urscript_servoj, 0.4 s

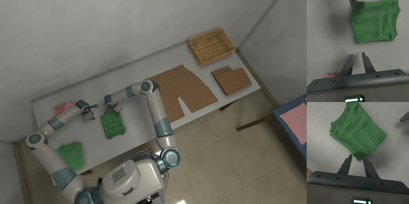R joints 96 13 -124 92 98 -58 -48, 591 -46 75, -4 0 -100, 85 53 -4, 45. L joints 92 27 -114 91 92 -68 -27, 630 143 95, -3 0 -100, -100 1 3, 34. Torso joints 773. Base. Camera 97 -115 1519, 29 -17 -94, -43 -90 3
servoj([1.6816, 0.2347, -2.1713, 1.6093, 1.7186, -1.0038, -0.8463]) # right
rq_move(166) # right
servoj([1.5996, 0.4686, -1.9819, 1.5961, 1.6072, -1.1866, -0.4733]) # left
rq_move(187) # left
set_torso([0.773])
set_base([0.000, 0.000, 0.0000])

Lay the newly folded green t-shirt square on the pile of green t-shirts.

servoj([1.6396, 0.2207, -2.1782, 1.5234, 1.7551, -1.0082, -0.6179]) # right
rq_move(176) # right
servoj([1.5402, 0.3733, -1.9740, 1.5109, 1.6212, -1.1841, -0.4676]) # left
set_torso([0.780])
set_base([0.000, 0.000, 0.0003])
